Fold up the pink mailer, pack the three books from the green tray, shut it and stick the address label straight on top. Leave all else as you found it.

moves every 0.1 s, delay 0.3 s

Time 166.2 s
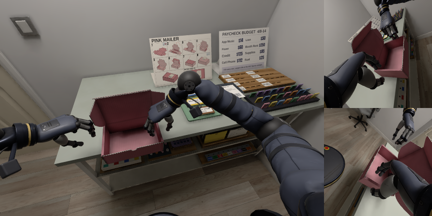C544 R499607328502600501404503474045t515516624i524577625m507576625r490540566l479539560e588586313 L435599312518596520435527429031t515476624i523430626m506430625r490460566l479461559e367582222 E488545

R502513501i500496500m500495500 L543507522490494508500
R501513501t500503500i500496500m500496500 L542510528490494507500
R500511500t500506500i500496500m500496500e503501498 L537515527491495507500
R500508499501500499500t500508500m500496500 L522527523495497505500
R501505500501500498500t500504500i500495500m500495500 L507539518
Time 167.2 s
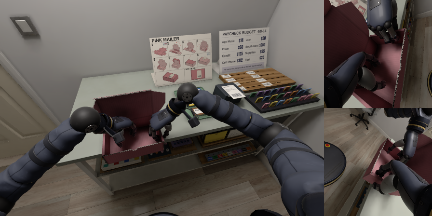C544 R500618328504600501404504474011t515534624i524560625m507560625r490540566l479539560e591590310 L463621327496600494447492416052t515487624i523420626m506420626r490460566l479461559e392600266 E488545

R501503500501500499500t502519492i498491496m499491495r500500497l500500498 L498522498
R500503501500500499500t504529485i497486493m499485492 L497523498i501496500
Rt505532484i497484493m499484492r500500497l501500497 Li501494501m500496501
Ri497484493r500500497 Li501493501m500495501
Rr500500497l501501498 Li501492502m500494502
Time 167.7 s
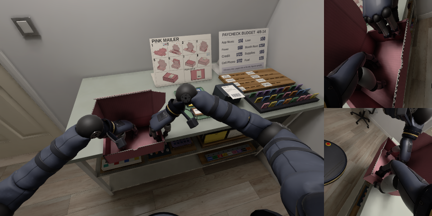C544 R500619329506600502404507474004t514538624i523557625m506558625r490541565l479539559e590590311 L463627330498600499446498416048t515487624i523424624m506423624r490460566l479461559e392604263 E488545

R500502502500500499500t505528486i498485494m500486493r500500497l500500498 Li501491502
R500505502501500496500t505525489i498487495m500488494r500500497l500500498 Li501491502m500493502
R500509502501499494500t504522491i498489496m501489495l500500498 Li501490502
R501514502500499495500t504520492i498490496m501490496r500501497l500501498 Li501489502m500492502
R502520502t504519493m500491497l500501498 Li501489502
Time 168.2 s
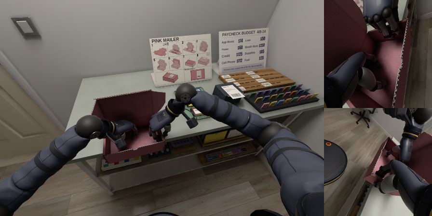C544 R500619329507600502404508474004t514538623i523557625m505557625r490540560l479540555e590590311 L463627330499600499446498416048t515486624i523424624m506422624r490460566l479461559e392604262 E488545

R503525502t503518493i499492497m499492497l500501498 Li501489502m500492502
R503526503t503518493m499493497r500501499 Li501489502m500493503
R504525504r500502500l500501499 Lt499502501i502488502
R505527504t502518493i500494498m500495498 Lt500501500i502488501m500493502
R506527504t502518494
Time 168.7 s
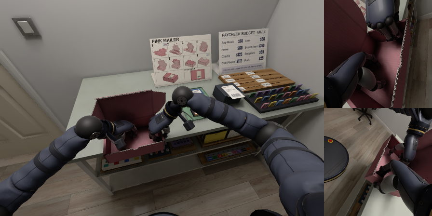C544 R499622329511599505404512473004t514536624i522555624m506555623r490542556l478541552e588591313 L463627330499600500446499416050t515486624i523422625m506420625r490460566l479461559e392604263 E488545

R506527504 Li502488500
Lm500495501
hold
Lm500496501
Lm500496502
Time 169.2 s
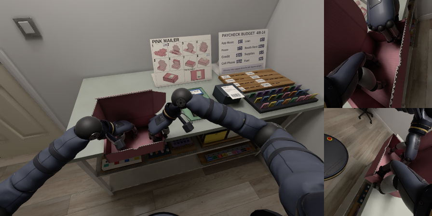C544 R499624330511599507405513473004t516534624i523553624m506553622r490543552l478542551e588591313 L463627330499600500446500416053t515487624i523420626m506418625r490460566l479461559e392604263 E488545

Rt501515495i499497499m500498499r500500502 Li502488500m500497502
Rt500505499i500499500m500499500r500500501 Lt500499500
R508524504t500499500i500501500m500501500
R509522504t500499500i500503500m500503500r500500501 Lm500497502
R509519504495502501500t500502499i500501500m500501500r500500501 Lm500498502
R509511504495502503500t500501499i500502500m500502500 L500522501
R509503503494502505500t500496499i501507500m500507501r500500505l500499501 Li502487500
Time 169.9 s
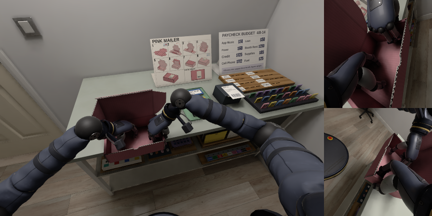C544 R499624330512599507405514472008t516531625i523554624m506554622r490542550l478542551e588591313 L463627330499600500446500416053t515487624i524420625m507418625r490460566l479461559e392604263 E488545

R507495503495502507500t500495499i501510501m500510502r500499510 Lt499499500
R505489504496502508500t500497499i500507501m500507502r499500511l501498505 Lm499499502
R503482504496501509500t500495500i500509501m500509501r499500511l501499504
R501475503496500509500i500507501m500507501r500500504l501498504
R498470503497500506500r500498504l501499503
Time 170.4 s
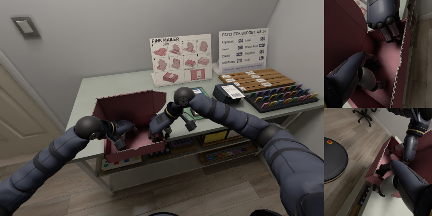C544 R500622329507600503404508472021t515527624i524563624m506563624r490542557l478541552e590591311 L463627330499600500446499416052t515487624i524420625m507419625r490460566l479461559e392604262 E488545

R498468504498501504500t500500501i500501501m500501501
R509474509498505506500r500500502 L497522499
R523482515498509510500t500501500r500500501l500500502
R531487520497511513500 L498522499i501486500
R531487523497511514500 Lm499498502
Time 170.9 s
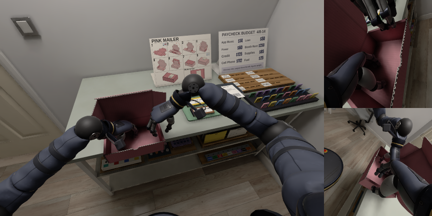C544 R499608329496600499404496473032t515523624i524570626m507570625r490540565l479539558e592588312 L463627330499600500446499416051t515487624i524421625m507420625r490460566l479461559e391604262 E488545

R528487529498511514500
R526487535498510514500
R526486540498510514500
R525487540499509513500
R515493527500505508500
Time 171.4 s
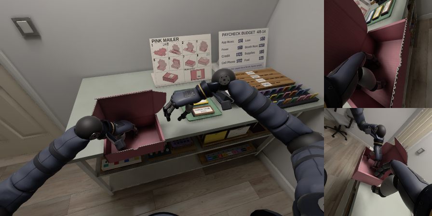C544 R513598338473596499404473492031t515524624i524570626m507570625r490540566l478539559e607586301 L463627330499600500446499416051t515486624i524420625m506419625r490460566l479461559e391604262 E488545

R504500512 Lt501500501i501485501
hold
hold
Lt501501500i502485500
hold
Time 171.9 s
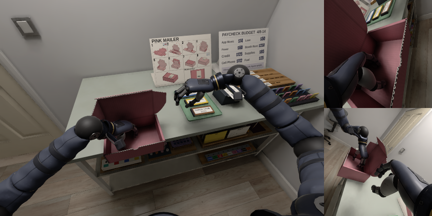C544 R522592352456590502410456503031t515524624i524570626m507569625r490540566l478539559e611587297 L463627330499600500446499416051t515486625i524420625m506419625r490460566l479461559e391604262 E488545

R499503505
R499504506 Lt501501499
R499505507 Li502484499
Re501497501 Lt500501499
Lt499500500
Lm499499502
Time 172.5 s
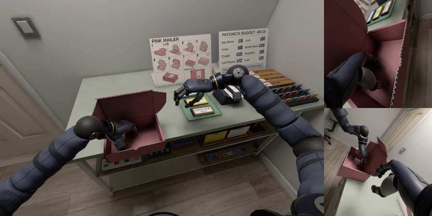C544 R522592353456590502410456503031t515524624i524570626m507569625r490540566l478539559e610587297 L463627330499600500446500416052t516487624i524420626m506419626r490460566l479461559e391604262 E488545

hold
R498502508499501500500 Li502484500
R494501527499501502500
R489500545500500504500 Li502483500
R483500551500500505500
R478501543500500504500
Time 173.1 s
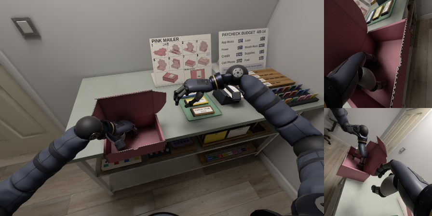C544 R521592354456590502410456503031t515524624i524570626m507569625r490540566l478539559e610586298 L463627330499600500446500416052t515487624i524420625m506419625r490460566l479461559e391604262 E488545

R472505520
R470508498
R478508482
R489508476e514506487
R501507475
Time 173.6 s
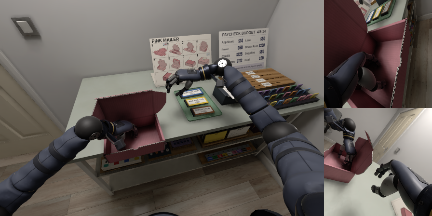C544 R513591372450587502414450503031t515524624i524570626m507569625r490540566l478539559e594588310 L463627330499600500446500416052t515487624i524420625m506419625r490460566l479461559e391604262 E488545

R507506475499500502500 Li502482499
R504508475499501503500i500500499
R497511476500502504500
R489512478500505504500
R482513480499508504500i501503500 Li502487500
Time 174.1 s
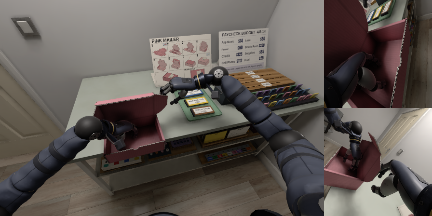C544 R507594358449586503414449503031t515524624i524570626m507570625r490540566l478539559e600592304 L463627330499600500446500416052t515487624i524420625m506419625r490460566l479461559e391604262 E488545

R476512484500512504500i501505501 Lt501495500i500498501m500501501
R472510488500514505500 Lt501491500i499503501m500504500r500500497l500500498
R470506494500516505500i501506502 Lt501491499i499505500
R470502498501515504500i501504501m500504501 Lr500500497l501500497
R480500501501509502500i500499500m500505501e491507503 Lt500496500m500501500r500500497
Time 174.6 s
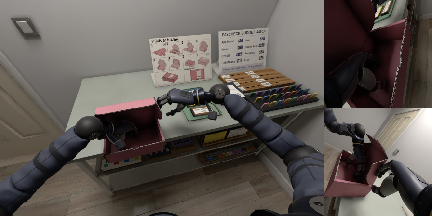C544 R501599347444582511419443514029t515524624i523567624m507569625r490540566l478539559e606596294 L463627330499600500446500416054t515487624i524416625m506420625r490460566l479461559e391604262 E488545

R494501502500502500500m500506501e499498503 Lt500499500m500499500l501499498
R510501503500495498500m501506501e511486501 Lt500501500r500499498l500499498
R521501505499490497500 Li500502501l500499499
R526499510499489496500 Lt500502501r500499501l500500501
R526497515498488495500 L496517496m500498501r500500502
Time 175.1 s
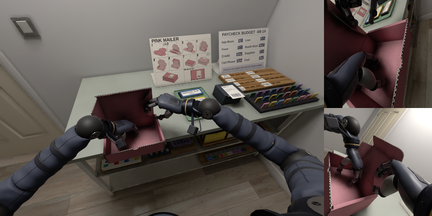C544 R491599344442579522427438529031t515524624i524571625m506568625r490540566l478539559e604599293 L463627330499600499446499416047t515482624i524418625m506422624r490460561l479461556e392604262 E488545

R525496519498488494500 L499497494t500503501r500500502l500501502
R524494521498490494500t500494500i500505500m500504500 L503475491t500503500r500500502l500501502
R529489519498498491500t500486500i500514500m499512500 L506454489t500503500m500499500r500501503l500501503
R533487515497507488500t500484500i500516500m499514500 L506449485499502501500r500500502l500500502
R532491515497513488500 L507462482500508500500r500500502l500500502
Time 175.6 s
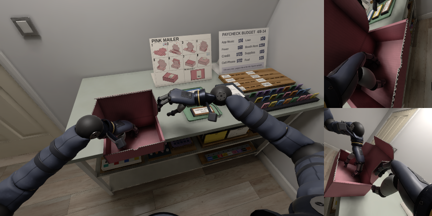C544 R505598348446583510418445514033t515524624i524570625m507573626r490540566l478539559e610591294 L463626328498600497447496416050t515484625i524417625m506420625r490459562l479460556e392603262 E488545

R525496518496515491500 L508479482500514499500
R520501522495516493500m500501500 L508491485500517498500
R517503523495517494500 L508498486501519498500
R517504522496517495500 L509500485501519498500
R517504521496517495500 L509500485501519498500
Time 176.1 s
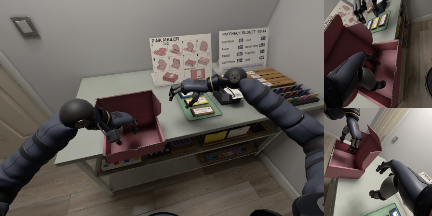C544 R521594357462592510412461527064t515507624i524587625m506587626r490540566l478539559e614581295 L467606320497600496438495422052t515486625i524420626m506419625r490460566l478461559e392596270 E488545

R517504521496517495500 L509500486501519498500
R516504522496517495500 L509500486501519498500
R516504522495517495500 L509500485501518498500
R516504522495516495500 L509500485501518497500
R516504522496516495500 L508502486501519497500
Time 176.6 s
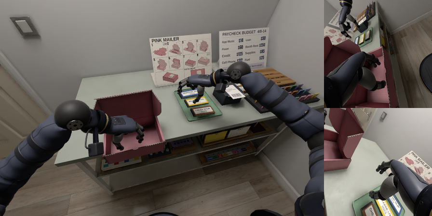C544 R530595368474596511421472554065t515507624i524587625m506587626r490540566l478539559e615578296 L471606313499600499416498445052t515486625i524420626m506419625r490460566l478461560e391597268 E488545

R516504522496517495500 L507507488501518498500
R516504521496517494500 L504523495500511499500
R516504522495517494500 L501534504500505499500
R516505522495517495500 L496527515
R516509522496516495500 L492513522500501500500
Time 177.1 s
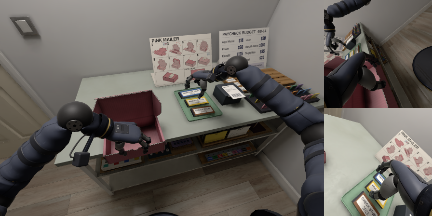C544 R540598381486599508442485580065t515507624i524587625m506587626r490540566l478539559e612576301 L477606305503600501402503481052t515486625i524420626m506419625r490460566l478461560e392598268 E488545

R516519521496515495500 L492504526500502500500
R514530518497514496500e490504507 L491501526500503500500
R508541511498508497500e495509501 L491500526
R502544504 L491500526501502500500
R500528500 L491500526501503500500
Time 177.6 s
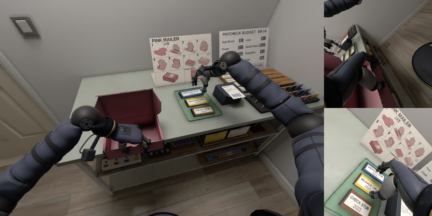C544 R549603393497600502468498595065t515507624i524587625m506587626r490540566l478539559e605576307 L475617313504600500401504487052t515487625i524420626m506419625r490460566l478461560e393601266 E488545

R500509500 L491500523500503501500
R500500500501501500500 L495499513
R500500499 L498500504
R500500499500500500500
hold
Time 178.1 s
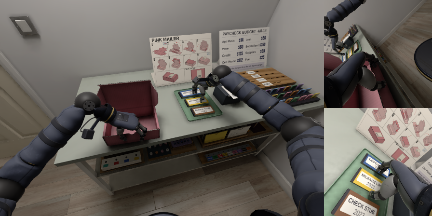C545 R551618396500600500475500597065t515507624i524587625m506587626r490540566l478539559e603579307 L470617327504600500400504492052t515486625i524420626m506419625r490460566l478461560e396597272 E488545

hold
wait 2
R500499499 L500499499
R500498497 L500499498
R501497497 L500498498
hold
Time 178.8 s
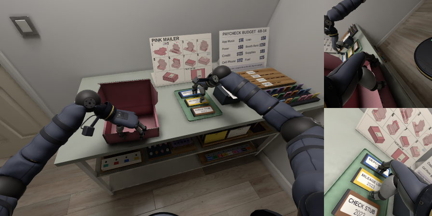C544 R551618395500600500475500597065t515507624i524587625m506587626r490540566l478539559e604580307 L469617328503600500400503492052t515486625i524420626m506419625r490460566l478461560e396597273 E488545

hold
R499500500
hold
R500503500 L496498496500500499500t500504500i500497500m500497500
R500513500 L481490486
R500521499 L466482479501499497500i500497500
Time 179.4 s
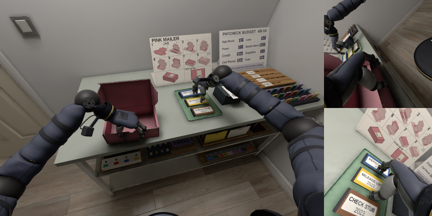C544 R551617395500600500475500597065t515507624i524587625m506587626r490540566l478539559e604579306 L469616327503600500400503492052t515486625i524420626m506419625r490460566l478461560e396597273 E488545

R499522499 L458481482502495493500
R499517499 L462485490502492491500
R500509500 L478492496501494494500
hold
R501503500
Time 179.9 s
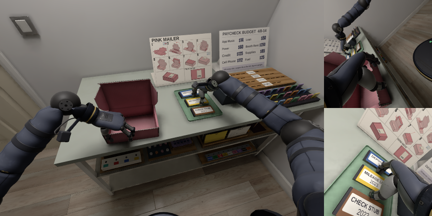C544 R551624395500600500475500597065t515507624i524587625m506587626r490540566l478539559e604582305 L457610321509600503401509489059t515490625i524416626m506417625r490460566l478461560e386595262 E488545

Rt500507500i500494500m500494500
Rt500502500i500496500m500495500
Rt500510500i500496500r500500499l501501499
Rt501518499i499493500m500492499r500500497l501500497
Rt501523497i499490499m500490498l501500497
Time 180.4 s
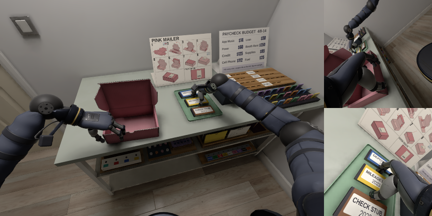C544 R551626395500600501475499597064t515507624i524586625m506586625r490540566l478539559e603583305 L452608320514599504402514484059t515490625i524416626m506416625r490460566l478461560e382595257 E488545

Rr500500497l501500497
Rt501521497i499489499m500489498r500500497l501501497
hold
Rr500500497l500500498
R501498500m500490498l500500498 L495498500500498498500
